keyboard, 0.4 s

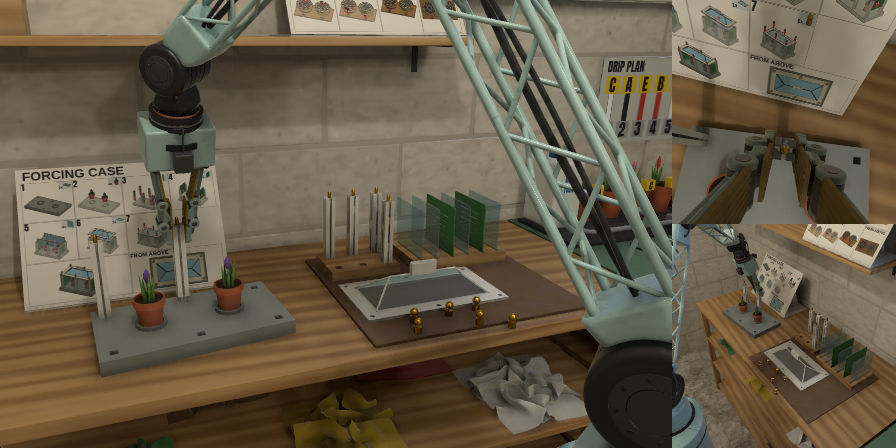R -306 368 1058, -15 94 31, 90 0 44, 21. Camera 550, 0 32 95, 100 -1 0

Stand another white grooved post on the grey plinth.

> f9 x21
